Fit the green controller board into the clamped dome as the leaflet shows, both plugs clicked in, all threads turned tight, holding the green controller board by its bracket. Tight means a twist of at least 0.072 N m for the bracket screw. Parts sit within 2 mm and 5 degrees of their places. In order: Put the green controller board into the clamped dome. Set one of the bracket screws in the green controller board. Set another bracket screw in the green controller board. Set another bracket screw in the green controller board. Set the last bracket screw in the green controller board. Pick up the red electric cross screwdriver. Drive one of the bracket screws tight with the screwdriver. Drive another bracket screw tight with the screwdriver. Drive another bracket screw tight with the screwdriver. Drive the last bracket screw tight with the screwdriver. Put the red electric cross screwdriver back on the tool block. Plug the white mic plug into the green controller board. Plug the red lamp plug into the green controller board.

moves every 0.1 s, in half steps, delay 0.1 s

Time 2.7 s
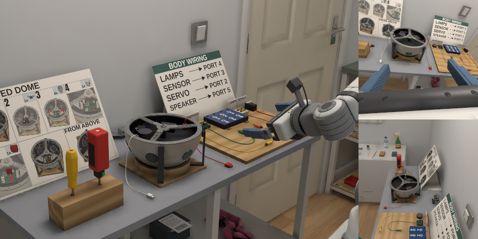C522 R556626561449534579573468561110e656573567

hold
B503500498
B512500494
B524500488
B535499481
B542499474
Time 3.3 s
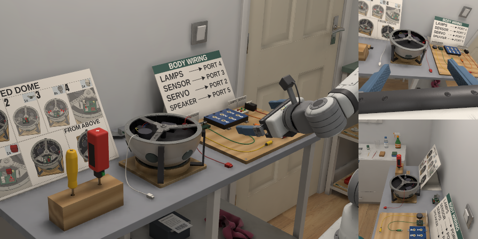C522 R551626567450534580573468560110e652573570

B547499470
R500500500 B549499468
B547499467
B542499468
B533498472
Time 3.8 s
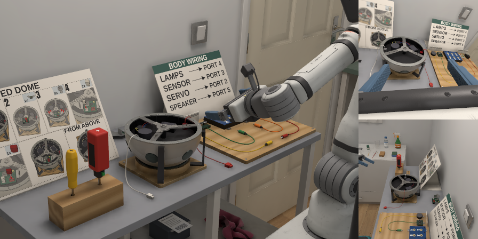C522 R534626590455534583577468555110e636573585

B522498478
hold
hold
hold
hold
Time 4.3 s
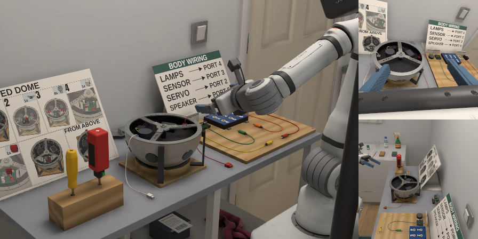C522 R530626598459534585579468552110e629573591

hold
hold
R480510532488510488500 B500500500
R460522565474522477500
R449528579468522476500
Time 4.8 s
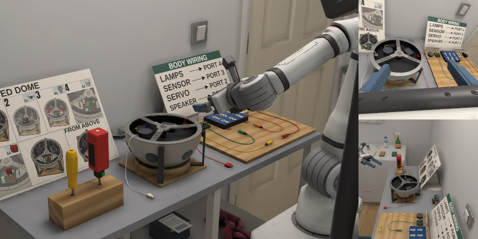C522 R527628603465541584580466550110e629572590

R449526576467516482500
R449524576468512487500
R447524575469506490497
R444524576470502496500
R444520576472498499496
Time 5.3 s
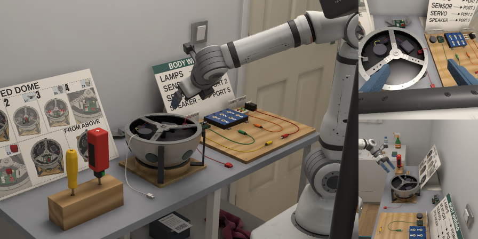C522 R513635623483568571581469550109e615570580

R441520574475494503500
R441520574477492507500
R440520576482490510500
R439520577485488512500
R437520576487488513500
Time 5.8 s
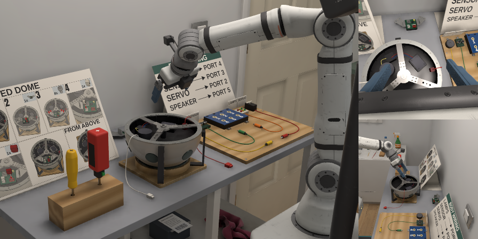C522 R497640643475580554579484559106e599570582

R439516577491488515497
R441516574494486517500
R448514566497488517500
R466508545500492512500
R482502522500496507500
